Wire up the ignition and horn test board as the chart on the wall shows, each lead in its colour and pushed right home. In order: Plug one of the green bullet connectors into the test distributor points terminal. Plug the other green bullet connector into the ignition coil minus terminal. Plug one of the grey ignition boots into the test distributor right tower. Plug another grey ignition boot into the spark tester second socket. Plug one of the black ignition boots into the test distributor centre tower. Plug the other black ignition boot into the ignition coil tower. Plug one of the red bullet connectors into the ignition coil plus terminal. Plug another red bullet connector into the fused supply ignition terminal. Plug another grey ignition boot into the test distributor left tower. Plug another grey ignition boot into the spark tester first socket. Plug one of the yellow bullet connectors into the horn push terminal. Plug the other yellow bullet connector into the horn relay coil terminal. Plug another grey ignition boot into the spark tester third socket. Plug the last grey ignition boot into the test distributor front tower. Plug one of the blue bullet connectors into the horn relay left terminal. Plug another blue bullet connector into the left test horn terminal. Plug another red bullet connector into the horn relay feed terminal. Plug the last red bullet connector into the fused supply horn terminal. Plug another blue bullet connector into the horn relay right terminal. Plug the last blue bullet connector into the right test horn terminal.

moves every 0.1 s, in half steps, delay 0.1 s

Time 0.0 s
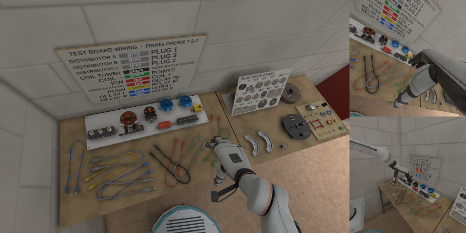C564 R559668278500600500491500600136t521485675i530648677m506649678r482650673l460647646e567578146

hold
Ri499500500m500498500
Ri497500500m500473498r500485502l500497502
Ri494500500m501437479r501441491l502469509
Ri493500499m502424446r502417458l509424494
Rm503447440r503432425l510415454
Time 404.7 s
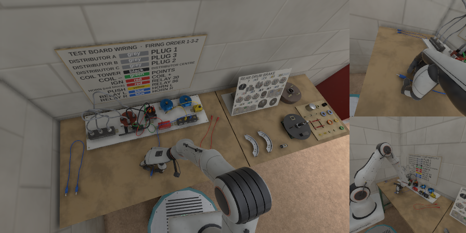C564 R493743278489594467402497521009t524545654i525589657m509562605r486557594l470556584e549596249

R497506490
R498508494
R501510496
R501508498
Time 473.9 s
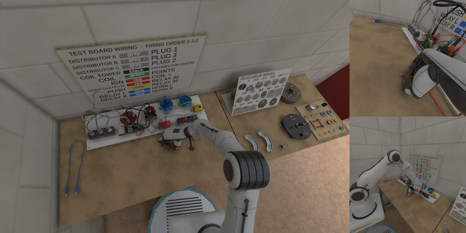C564 R515747314485594469406497535000t524552654i526579656m509562595r486558585l470558576e561609264

R499484498502498501500
R499464498509494502500t502509496i502491495m500501497r499501497l500501498
R500434500524484504500t501506498i501494497m500502498r500502498l500501498
R501416504539474505500t501504499i501495498m500502498
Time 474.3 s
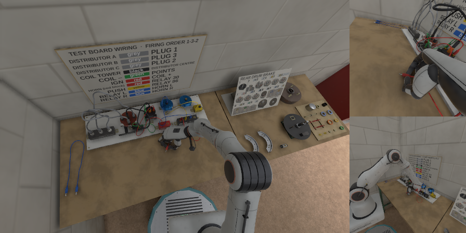C564 R514744314485595471406496533000t524552654i526579656m509562591r486559581l469559573e561606262

R501424510541472507500t501505498r500502499
R502448516537474506500t501507497i501493496
R502462522533474505500t502508497i502492496
R502462522533474505500t502509496i502491495
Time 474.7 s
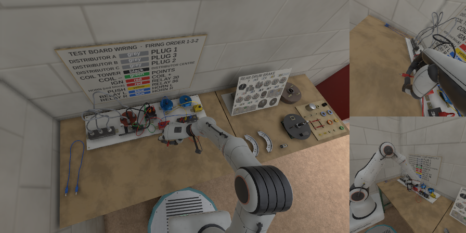C564 R514729318484599497402485511000t524551654i526579657m509564589r486561579l469560572e562596251

R503466526533476505500t502510496i502490495
R504470530535476507500t502511495i502489494
R503474532535476507500
R504476534535476505500
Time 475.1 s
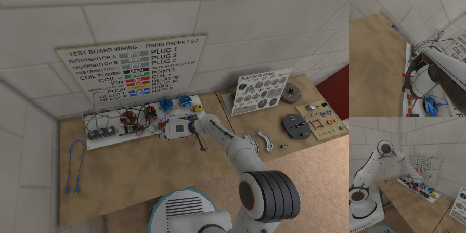C564 R514722325478596519403481488000t524552654i527579657m509564589r486561579l469560572e563594249

R504482534535476505500
R502490537535476507500
R503492539535478507500
R503494541533478505500
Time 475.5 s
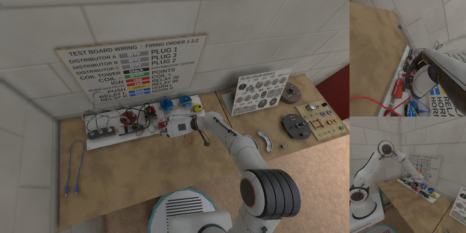C564 R514718334469587539408483465000t524552654i527579657m509564589r486561579l469560572e565595250

R500500537530478504500
R496508538528480504500
R496510538528482504500
R496512538528482504500
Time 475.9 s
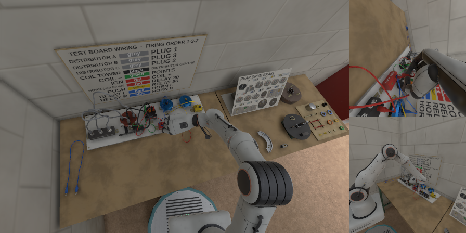C564 R513717344458575552416490447000t524552654i527579657m509564589r486561579l469560572e566600256

R497520532526484505500
R496530524524486504500t502510496
R498528515515492502500t502511496i501488494
R500522506t501508497i500492496
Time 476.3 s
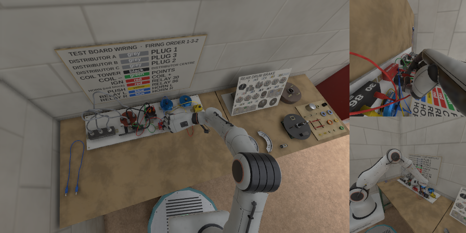C564 R511721352449562559424498436000t524552654i527579657m509564589r486561579l469560572e567607263

Rt501509496i501491495
R501502498500500500500t501506498i501494497
Rt501505498
hold
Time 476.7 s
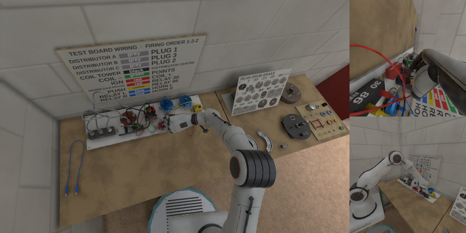C564 R511724353448561560424499435000t524552654i526579657m509564589r486561579l469560572e567610265

hold
hold
hold
R500502500496500499500
R498506501491500498500
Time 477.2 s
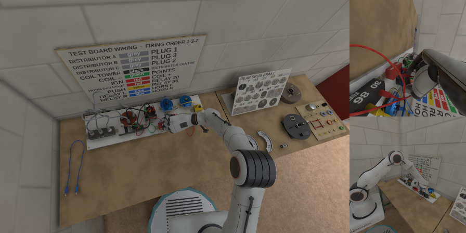C564 R511725353448561560424499435000t524551654i526579657m509564589r486561579l469560572e567610265

R498508501
R499508498
R499504498
hold
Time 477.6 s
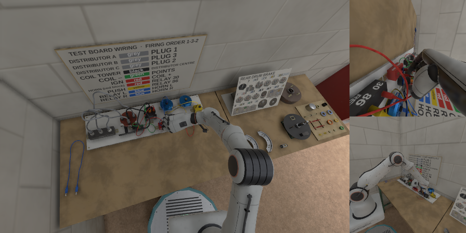C564 R511727353448563557424497435000t524551654i526579657m509564589r486561579l469560572e566611266

hold
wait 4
R501498498498500501500
R502498499494500500500
R502498499492500500500
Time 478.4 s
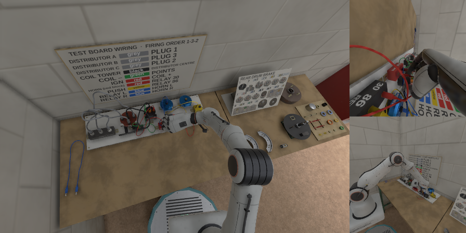C564 R511727353448564557424497435000t524551654i526579657m509564589r486561579l469560572e566612267

hold
R501500498
hold
R501502498
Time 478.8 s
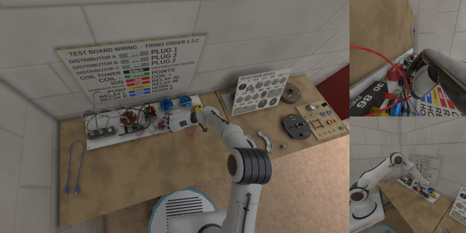C564 R511727353448566555424495435000t524551654i526579657m509564589r486561579l469560572e566612267

R501502498
R501504498
R500504500
R499504498
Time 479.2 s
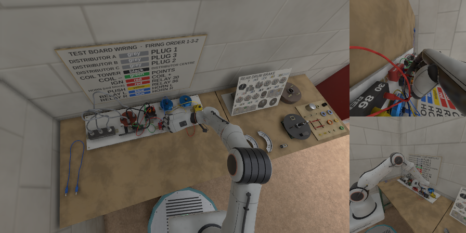C564 R511728353448566555424495435000t524551654i526579657m509564589r486561579l469560572e566613267

R501504498
R501506498t501506498
R501506498t502508497i502492496
R501496498t502509496i502491495
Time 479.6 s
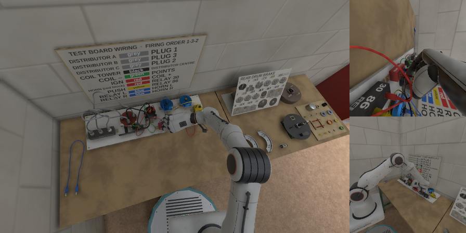C564 R511729353448566555424495435000t523551654i526579657m509564589r486561579l469560572e566613268

hold
hold
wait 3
R501502498t501509497i501491496
R500504500i502490495
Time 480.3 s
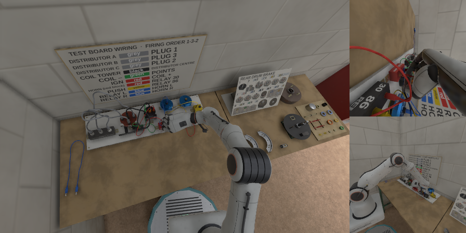C564 R511728353448566555424495435000t524552654i526579657m509564589r486561579l469560572e566613268

R500508500t502512495i502488494
R502512499t503514494i503486492
R504514499t503516493i503484491
R504512499t504518492i504482490
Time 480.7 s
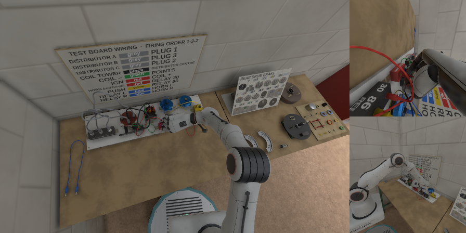C564 R511730353448566555424495435000t523552654i526579657m509564589r486561579l469560572e566614268

R502514499t504519491i504480489
R502516499t504520490i504480488
R501518498
R501522498
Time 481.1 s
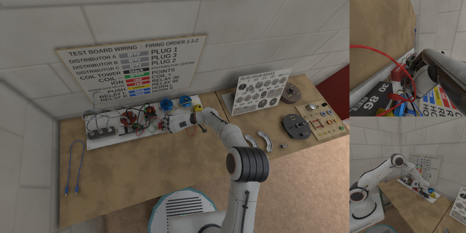C564 R511731353448566555424495435000t523553653i526579656m509564589r486561579l469560572e567615269

R502520499
R502522499
R502522499
hold
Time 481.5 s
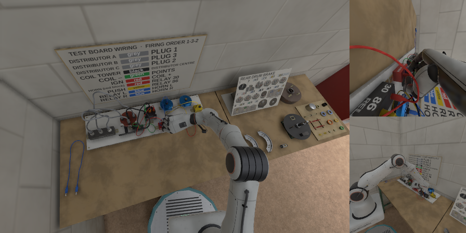C564 R511732353448566555424495435000t521554652i527579656m509564589r486561579l469560572e567616270

R500498500
hold
R500502500
hold
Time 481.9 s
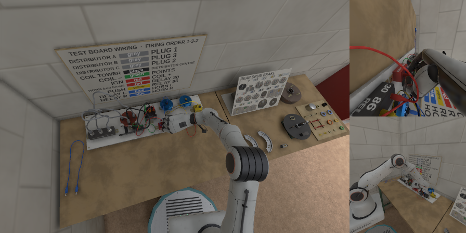C564 R511732353448566554424494435000t522554652i527579657m509564589r486561579l469560572e567616269

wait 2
R501500498t505517493i503480489m500500501r500500501l500500501
R501498498t504508497i501490494m500499506r500500504l502497503
Rt503497501i499502498m500497511r500497511l501498506
Rt503493502i499507500m500499509r500498507l501498507
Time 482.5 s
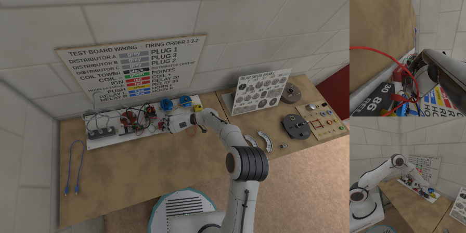C564 R511732353448566555424494435000t522554653i526580657m509563591r486561581l469559573e567615269

Rt503493502i499508500m500500505r500499504l500499505
Rt501494502i499506501m500500504r500500503
Rt500498500i500502500m499500505l500500502
Rm499500506r500500503l500500502
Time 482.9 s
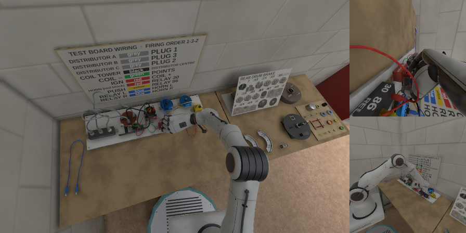C564 R511732353448566555424495435007t525546655i525588656m509562600r486558589l469556580e567615269

Ri500499500m499501507r500500503l500500502
Rm500501506r500499502l500500502
Rl501500502
Rr500499501
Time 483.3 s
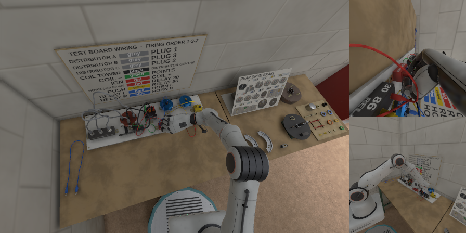C564 R511732353448566555424495435007t525546654i525588657m508561607r486558593l469556583e567615269

R501498498499500498500l501499501
R505496495494500493500m500501501
R507492490488500489500
R512488484480500483500m500501500
